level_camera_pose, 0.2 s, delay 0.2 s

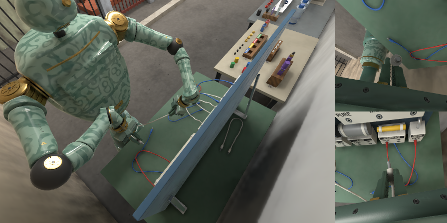R -191 750 277, 44 87 -23, -48 1 -88, 12. L -29 835 480, -56 83 -6, 10 0 -100, 5. Base. Camera 1859, -5 86 51, 100 6 0
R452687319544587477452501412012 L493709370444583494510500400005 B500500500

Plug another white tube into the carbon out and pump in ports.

R452693319544587477452501412000 L493714370444583494510500400000
